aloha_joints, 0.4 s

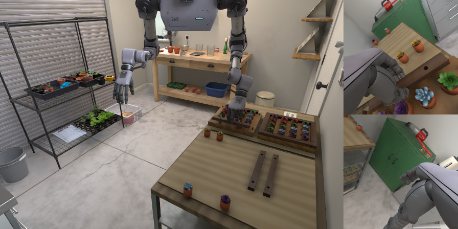R joints -41 8 139 2 -61 7, 259 -290 214, 0 -1 -100, 100 0 0, 96, tips 15 -12 123, 26 105 124, 5 106 125, -16 106 122, -40 102 103. L joints -51 9 117 29 -28 -32, 165 261 72, 7 -3 -100, -94 34 -7, 18, tips 15 -31 124, 22 -64 125, 5 -64 125, -12 -43 55, -28 -40 51. Torso joints 789. Base. Camera 1174 149 622, -86 -19 -46, -21 98 -2
[-0.890, 0.157, 2.047, 0.505, -0.486, -0.555, 0.19, 0.015, -0.031, 0.124, 0.022, -0.064, 0.125, 0.005, -0.064, 0.125, -0.012, -0.043, 0.055, -0.028, -0.040, 0.051, -0.712, 0.146, 2.421, 0.031, -1.064, 0.124, 1.00, 0.015, -0.012, 0.123, 0.026, 0.105, 0.124, 0.005, 0.106, 0.125, -0.016, 0.106, 0.122, -0.040, 0.102, 0.103, 0.789, 0.000, 0.000, 0.000]

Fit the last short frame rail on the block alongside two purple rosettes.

[-0.877, 0.159, 2.024, 0.529, -0.482, -0.571, 0.04, 0.018, -0.056, 0.114, 0.021, -0.051, 0.121, 0.005, -0.052, 0.120, -0.012, -0.043, 0.055, -0.028, -0.040, 0.051, -0.712, 0.146, 2.422, 0.031, -1.064, 0.124, 1.00, 0.015, -0.012, 0.123, 0.026, 0.105, 0.124, 0.005, 0.106, 0.125, -0.016, 0.106, 0.122, -0.040, 0.102, 0.103, 0.789, 0.000, 0.000, 0.000]
